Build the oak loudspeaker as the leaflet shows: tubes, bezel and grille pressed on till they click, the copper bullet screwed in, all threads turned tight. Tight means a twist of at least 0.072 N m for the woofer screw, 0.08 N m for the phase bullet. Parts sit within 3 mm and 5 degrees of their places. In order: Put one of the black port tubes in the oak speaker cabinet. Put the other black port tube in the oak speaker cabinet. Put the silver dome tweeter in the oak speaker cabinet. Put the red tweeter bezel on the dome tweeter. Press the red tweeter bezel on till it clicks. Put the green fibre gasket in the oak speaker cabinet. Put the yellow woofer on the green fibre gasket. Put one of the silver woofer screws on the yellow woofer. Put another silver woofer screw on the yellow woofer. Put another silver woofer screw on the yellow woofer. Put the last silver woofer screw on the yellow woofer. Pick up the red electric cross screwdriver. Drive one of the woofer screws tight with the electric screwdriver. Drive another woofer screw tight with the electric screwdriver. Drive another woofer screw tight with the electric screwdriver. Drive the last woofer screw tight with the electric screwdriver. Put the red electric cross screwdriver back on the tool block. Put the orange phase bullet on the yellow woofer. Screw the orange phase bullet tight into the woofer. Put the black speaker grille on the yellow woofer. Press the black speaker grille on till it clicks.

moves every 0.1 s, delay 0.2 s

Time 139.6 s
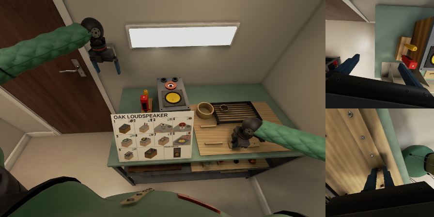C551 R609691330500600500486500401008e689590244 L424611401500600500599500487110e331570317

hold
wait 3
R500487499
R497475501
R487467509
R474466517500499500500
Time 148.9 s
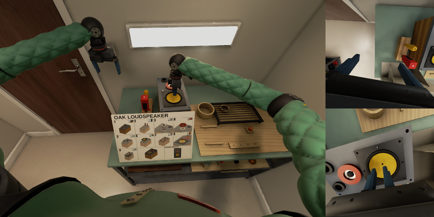C551 R524646392500600501506501400019e632603326 L425610400500600500599500487110e332569316

R549504468500503500500
R549505468500503500500
R550508467499503500500
R550510468499503500500
R549514468500503500500
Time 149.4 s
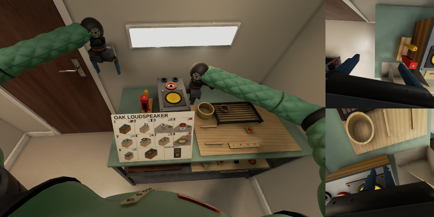C551 R549649376500600500500500400022e655602307 L425611400500600500599500487110e331569316

R547515469500503500500
R548517469499503500500
R548518469499503500500
R547518470500503500500
R547519469e526486456
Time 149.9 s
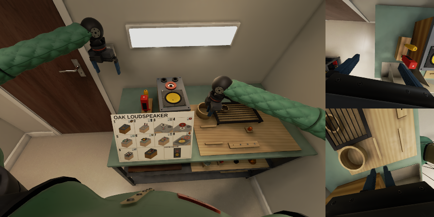C551 R573658360500600500495500400022e673599282 L424611401500600500599500487110e331570316

R546518469500502500500
R547518469500503500500
R547518470500503500500
R547518470500503499500
R546519469500503499500
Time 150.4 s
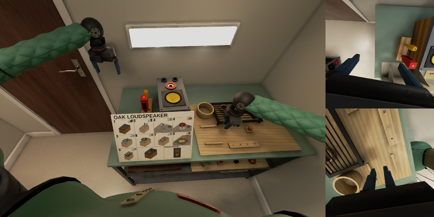C551 R598668345500600500490500401022e686590257 L424610401500600500599500487110e331570316

R544520470500503500500
R541521473500502500500
R528522481500501500500
R515522489
R505518496
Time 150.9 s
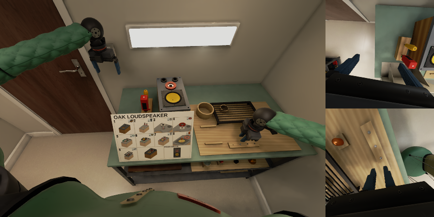C551 R619679332500600500486500401022e692581238 L424610401500600500599500487110e331570317

R501512499
R499505499
hold
R500498499
hold
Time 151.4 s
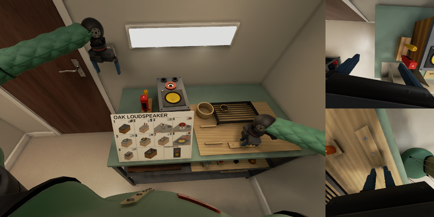C551 R620685330500600500486500401022e692583237 L424611401500600500599500487110e331570317

hold
hold
R499499500
R498499500
hold
hold
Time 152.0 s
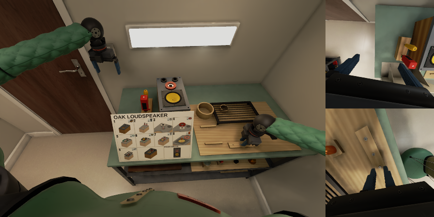C551 R620685331500600500486500401022e692583238 L424611401500600500599500487110e331570317

R500499499
hold
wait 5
R499506499
R499514499500501500500
R499514499
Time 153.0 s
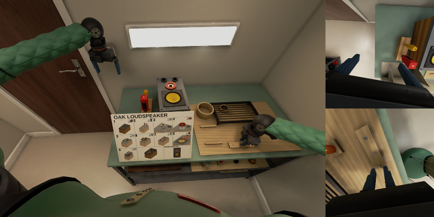C551 R620686331500600500486500401022e692583238 L424611401500600500599500487110e331570317

R499509498
R500504499
R500501499e499501506
R500499499500500500478
hold
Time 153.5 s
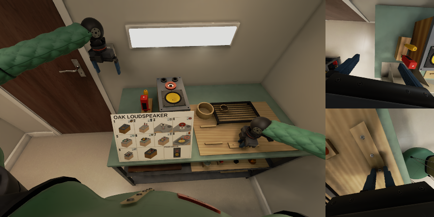C551 R620691331500600500485500401022e691585239 L424611401500600500599500487110e331570317

hold
hold
hold
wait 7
R500488499
R498476500
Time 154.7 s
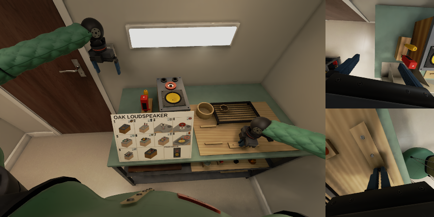C551 R620691331500600500485500401008e691585239 L424611401500600500599500487110e331570317

R488469510500499500500
R476469520
R466472529500498500500
R462476533500497500500
R461480534500496500500
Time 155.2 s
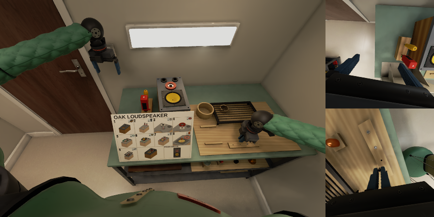C551 R613679337500600500486500401008e690586246 L424611401500600500599500487110e331570317

R461480534500497500500e481520549
R461479534501497500500e480516550
R462479533501497500500e478516549
R462480533500497500500
R462481533500497500500
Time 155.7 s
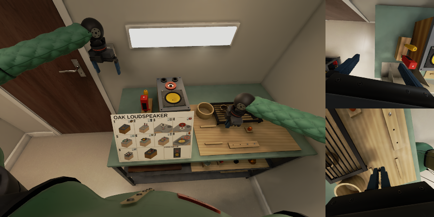C551 R593668354500600500492500400008e681595269 L424611401500600500599500487110e331570316

R462480533500497500500
R462480534501497500500
R462479534501497500500
R463481533500497500500
R461480534500496500500
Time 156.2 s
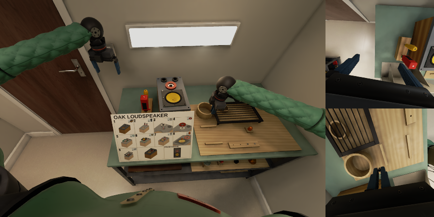C551 R571657374500600500498500400008e668600292 L424610401500600500599500487110e331569316

R462480533501496500500e464499545
R462480533501497500500e463496544
R463481533501497500500
R463482534500497500500
R463483533500497500500
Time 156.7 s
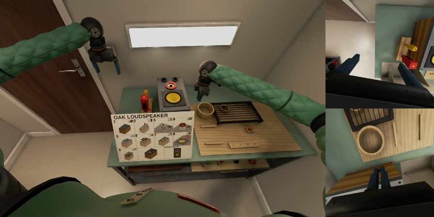C551 R553649390500600500504500400008e650600314 L424611400500600500599500487110e331569316

R464486532501497501500
R468491528501497501500
R476498522
R485505513
R494508505
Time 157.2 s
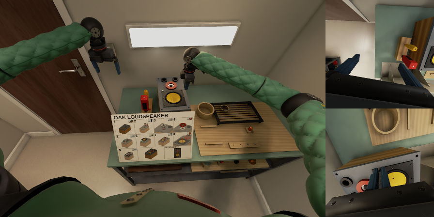C551 R534643407500600500509500400008e632598329 L425611400500600500599500487110e332569315

R499506500
R501503499
hold
R501499499
hold
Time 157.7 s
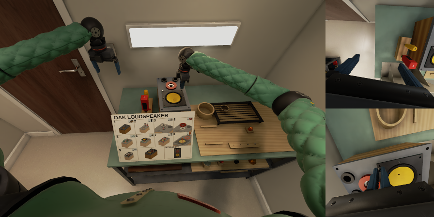C551 R532646410500600500509500400008e630599329 L425610400500600500599500487110e332569315

hold
hold
hold
R502498498
hold
hold
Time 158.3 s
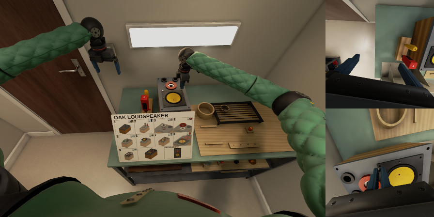C551 R532646410500600500509500400008e630599329 L425611400500600500599500487110e332569315

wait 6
R501499499
R501500499
R501502499
R500502499
R500502498500499499500
R501502498
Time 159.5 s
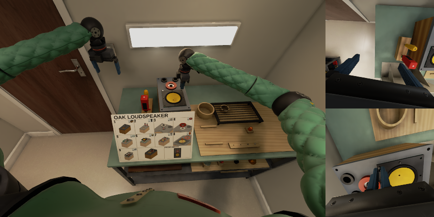C551 R532647410500600500509500400008e630600329 L425611400500600500599500487110e332569315

R501502499500500500500
R501502499
R500502498
R500503498
R501503499
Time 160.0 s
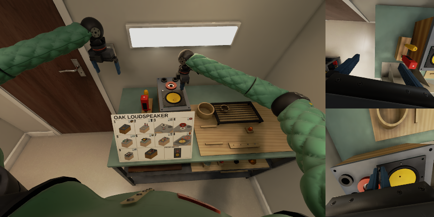C551 R532649410500600500510500400008e630601329 L425611400500600500599500487110e332569315

R501503499
R501503499
R501503498
R501502498
hold
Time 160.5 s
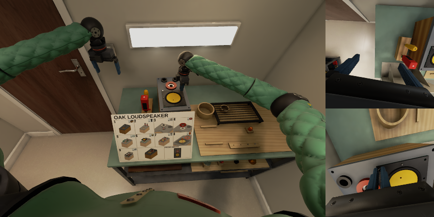C551 R532651410500600500510500400008e630602329 L425611400500600500599500487110e332569315

R501498499
hold
hold
hold
hold
hold
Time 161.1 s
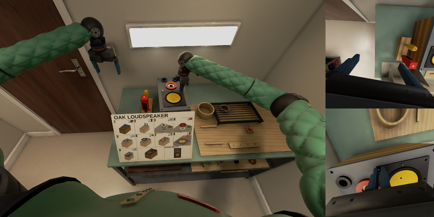C551 R532651410500600500510500400008e630602329 L425611400500600500599500487110e332569315

R502498499500500500511
hold
hold
hold
R500499498
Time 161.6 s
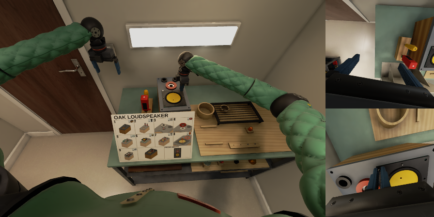C551 R532651410500600500510500400019e630602329 L425611400500600500599500487110e332569315

R500499498
hold
hold
R504488497
R509479493
R522483482500501500500
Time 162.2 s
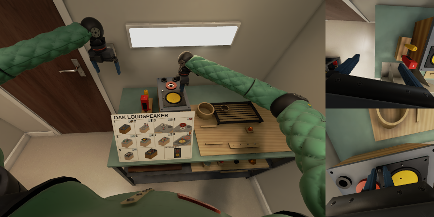C551 R532650409500600500510500400019e630601329 L425611400500600500599500487110e332569315

R535496471500502500500
R544505465500503500500
R544510465500503500500
R545513464500503500500
R542513465500503500503
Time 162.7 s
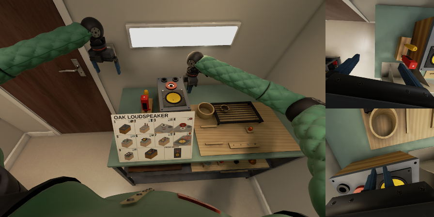C551 R547648398500600500507500400019e647601315 L425610400500600500599500487110e332569315

R543514465500503500500e533499464
R544514464499503500500
R544513465499503500500
R544514464500504500500
R544514464500504500500
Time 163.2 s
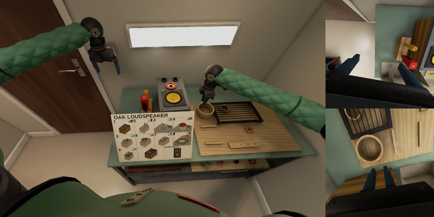C551 R569655380500600500501500400022e666600294 L424610400500600500599500487110e331569316

R543513465500503500500
R543513466500503500500
R544515465500503500500
R543514465500503501500
R544514465499503500500e520482459
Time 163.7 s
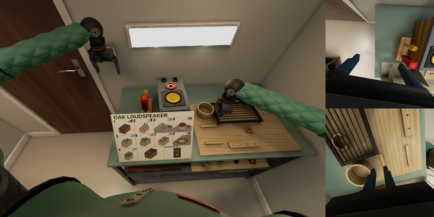C551 R594664361500600501494501400022e681595270 L424610401500600500599500487110e331569316

R544513464499503500500
R543513465500503500500
R543514464500503500500
R542514465500503500500
R539516468500503500500
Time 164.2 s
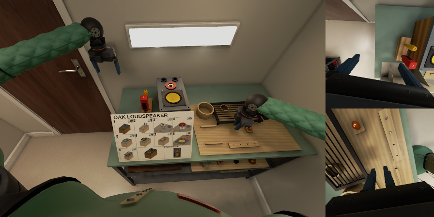C551 R614671345500600500489500401022e691584245 L424610401500600500599500487110e331570316

R536518471
R523519481500501500500
R511518490
R502515497
R500509499
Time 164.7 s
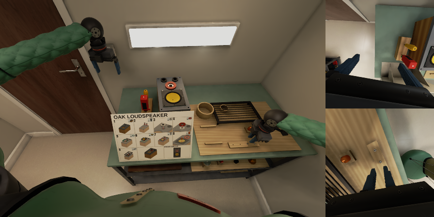C551 R631681332500600500486500401022e694577233 L424610402500600500599500487110e331570317

R499503499
hold
hold
hold
R500499499
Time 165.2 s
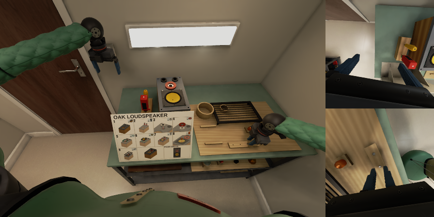C551 R631684331500600500486500401022e693578233 L424610401500600500599500487110e331570317

hold
R499499500
R498499500
hold
R499499499
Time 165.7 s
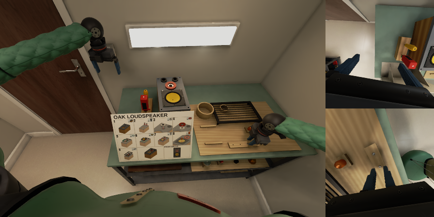C551 R631685331500600500486500401022e693578233 L424610401500600500599500487110e331570317

hold
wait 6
R500505499
R500511499
R500512499
R500510499
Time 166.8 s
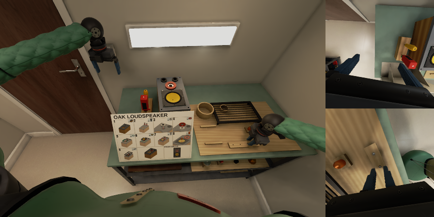C551 R631687331500600500486500401022e693580234 L424610401500600500599500487110e331570317

R500507499
R499504500
hold
hold
R499499499500500500478
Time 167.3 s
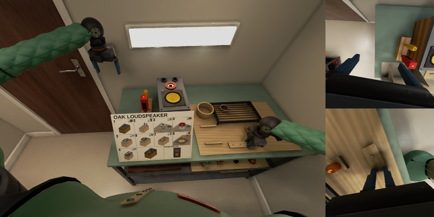C551 R631691332500600500486500401022e693581235 L424610401500600500599500487110e331570317

hold
hold
hold
R500499499
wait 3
R500488499
R497476500
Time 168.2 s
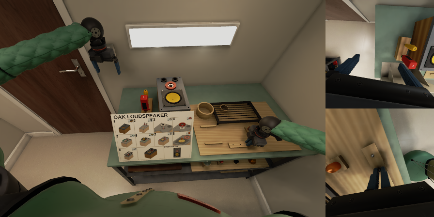C551 R631691331500600500486500401008e693581235 L424610401500600500599500487110e331570317

R485468507
R471468513500499500500e496506522
R459471519500498500500
R455475522500497500500
R453479522500496500500
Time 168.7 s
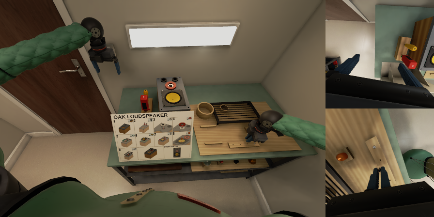C551 R623679336500600500487500401008e692581240 L424610401500600500599500487110e331570317

R453478523500496500500
R454479521500497500500
R454479521500497500500
R453479522500496500500e479519549
R453479523500496500500e477517550
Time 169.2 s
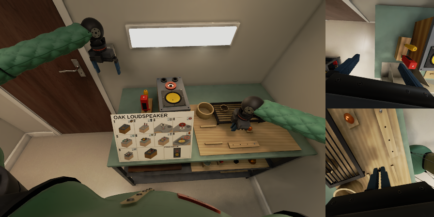C551 R599668347500600500493500400008e685593260 L424611401500600500599500487110e331570316

R454480522500497500500e475515549
R452479522500497500500
R453479522500496500500
R455479521501496500500
R454479522501497501500
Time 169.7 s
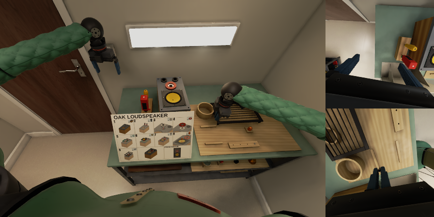C551 R574657359500600500499500400008e673599284 L424611401500600500599500487110e331570316

R453479522500497501500
R454480522500497500500
R455480521501496500500
R456482521501496500500
R461486518500497500500e464499537
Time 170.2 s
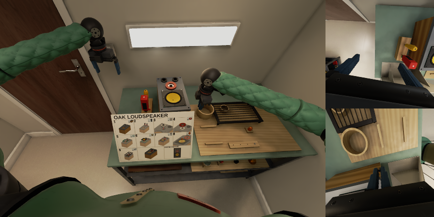C551 R550647371500600500505500400008e655603307 L424611401500600500599500487110e331570316

R471495513
R482504508
R492508503501499501500
R499507500
hold
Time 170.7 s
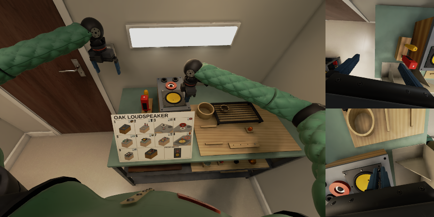C551 R534645378500600500509500400008e644604317 L425611400500600500599500487110e332569316

R501500499
hold
hold
hold
hold
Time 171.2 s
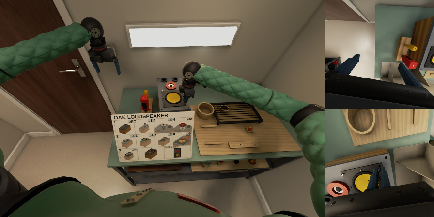C551 R534646379500600500510500400008e644604317 L425611400500600500599500487110e331569316

R502498498
hold
hold
hold
hold
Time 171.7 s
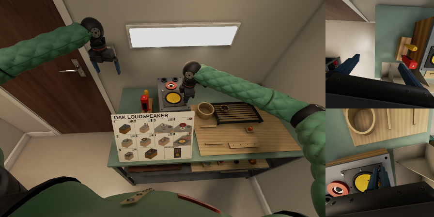C551 R534646379500600500510500400008e644604317 L425611400500600500599500487110e332569316

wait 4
R501499498
R501501498
R501502499
R501502499
R501502499
R501503499
R502503499
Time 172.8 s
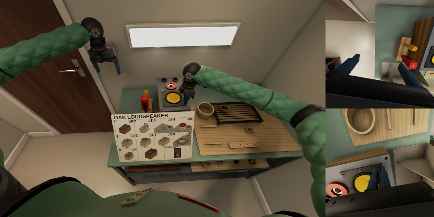C551 R534648379500600500510500400008e644605316 L425611400500600500599500487110e332569316

R501503498
R501503498500501500500
R501503498
R501503499
R501503499
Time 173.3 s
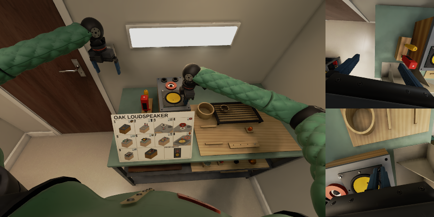C551 R535650378500600500509500400008e644606316 L425611400500600500599500487110e332569316

R501503499
R501503499
R501502498
hold
hold
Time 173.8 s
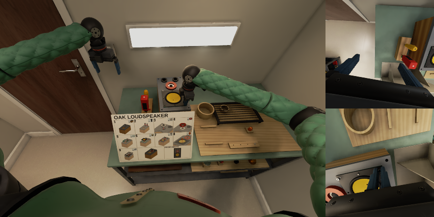C551 R535652379500600500509500400008e644607315 L425611400500600500599500487110e332570316

R501499499
hold
hold
hold
R501499499500500500511
hold
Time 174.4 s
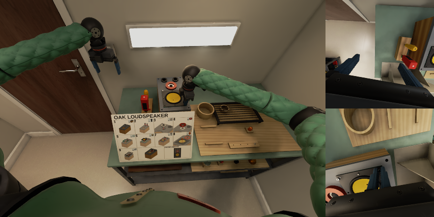C551 R535652379500600500509500400008e644607315 L425611401500600500599500487110e332570316

hold
hold
hold
hold
R504488497
R510480494
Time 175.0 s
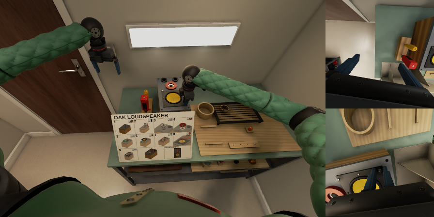C551 R535652379500600500509500400019e644607315 L425611400500600500599500487110e332569316

R526486488500501500500
R542499481500502500500
R551508476500503500500
R552512476500503500503
R551514477500503500500
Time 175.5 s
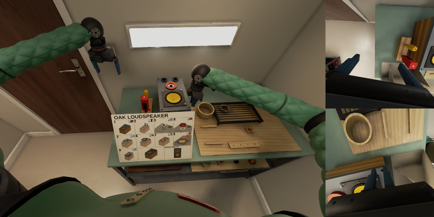C551 R550649372500600500506500400019e657603304 L425611400500600500599500487110e332569316

R552515476499504500500
R552515476499504500500
R551515477500503500500
R552515477500503500500e528485457
R552514477500504500500
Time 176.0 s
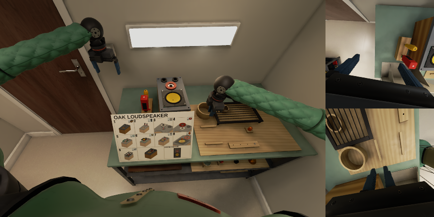C551 R576657360500600500500500400022e675599280 L424611401500600500599500487110e331570316

R552514476500504500500
R551515476500503500500
R551515477500503500500
R552515477500503499500
R551514477500503499500
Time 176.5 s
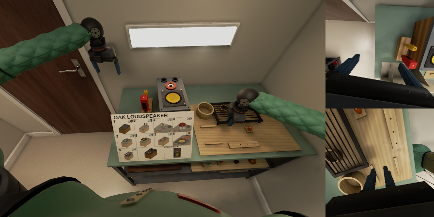C551 R603665349500600500494500400022e687589256 L424611401500600500599500487110e331570316

R551514477500504500500
R551515477500504500500
R550515476500503500500
R548516477500503500500
R542518481
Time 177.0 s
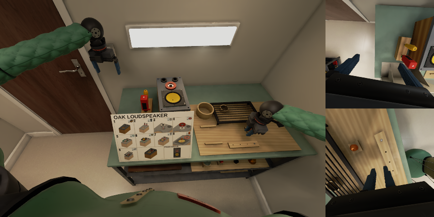C551 R630674337500600500488500401022e693577236 L424611401500600500599500487110e331570317

R528519487
R513519493
R504515497
R500510499
R499504499
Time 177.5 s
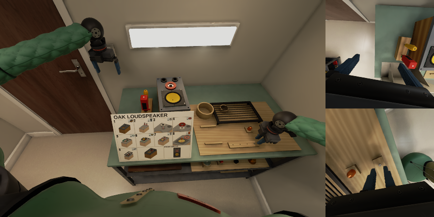C551 R643684332500600500486500401022e694574230 L424611402500600500599500487110e331570317

hold
hold
hold
hold
hold
